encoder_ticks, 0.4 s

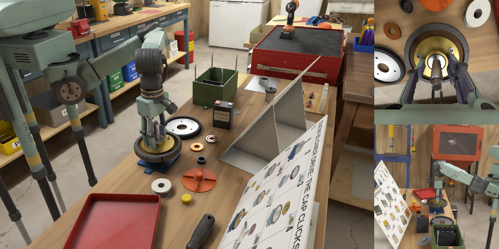R joints -45 110 76 119 65 92 -52, 599 -131 91, -1 0 -100, -43 -90 0, 49. Torso joints 610. Base. Camera 856 -794 570, -20 83 -53, 98 22 -2
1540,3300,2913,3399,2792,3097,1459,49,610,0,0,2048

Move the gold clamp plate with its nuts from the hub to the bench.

1539,3309,2898,3389,2779,3108,1462,39,610,0,0,2048
